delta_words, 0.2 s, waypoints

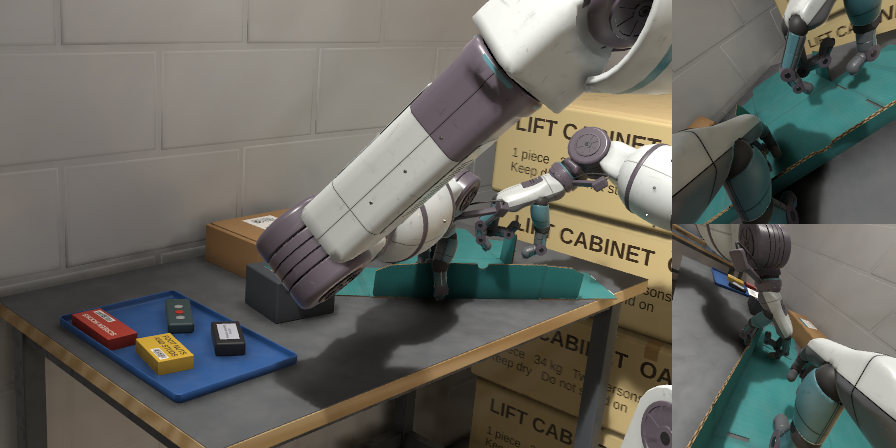R 368 501 1634, -14 99 1, -99 -14 3, 36, tips 22 20 138, 23 100 141, 9 54 93. L 220 560 1552, 0 100 -5, 12 -5 -99, 36, tips 22 -19 140, 23 -96 141, 9 -54 93. Base. Camera 571, 2 27 96, 100 -6 0

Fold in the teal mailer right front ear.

R right 33 up 30 near 20 tipleft 7 close 2t500500502i500497500m500500500 L down 12 near 1 tipaway 0 close 1t501500499i500500500m500499500 B500500500
